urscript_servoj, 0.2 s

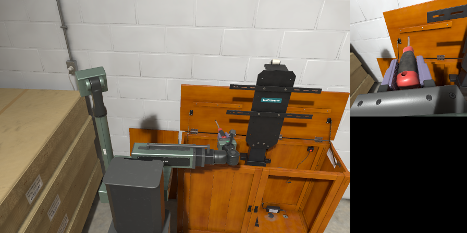R joints 86 27 27 90 -100 90, 260 -408 1147, 97 25 0, 25 -97 0, 33. Torso joints 677. Base. Camera -987 -273 2097, 83 10 -55, 12 -99 0
servoj([1.4998, 0.027, 0.027, 1.5678, -1.7486, 1.5684])
rq_move(166)
set_torso([0.677])
set_base([0.000, 0.000, 0.0000])

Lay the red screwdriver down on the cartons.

servoj([1.3915, 0.017, 0.017, 1.5690, -1.7772, 1.5701])
rq_move(193)
set_base([0.000, 0.000, 0.0004])
